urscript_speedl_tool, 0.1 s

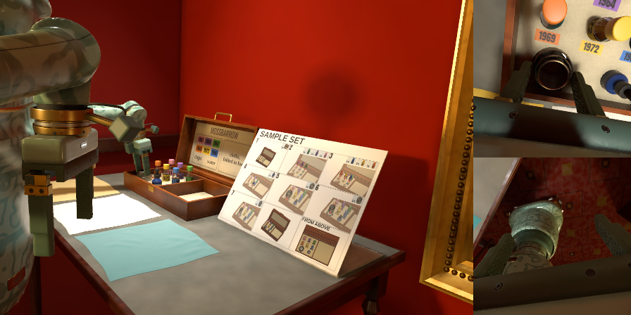R -209 191 466, 0 100 0, 1 0 -100, 110. L -323 330 1352, 14 98 12, 64 0 -77, 55. Base. Camera 1200, 1 19 98, 100 -5 0

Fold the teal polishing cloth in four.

speedl(in_tool([0.000, 0.000, 0.000, 0.00, 0.00, 0.00]), a=5) # right
rq_move(0) # right
speedl(in_tool([-0.001, 0.004, -0.036, 0.00, 0.00, 0.00]), a=5) # left
rq_move(128) # left
set_base([0.000, 0.000, 0.00])
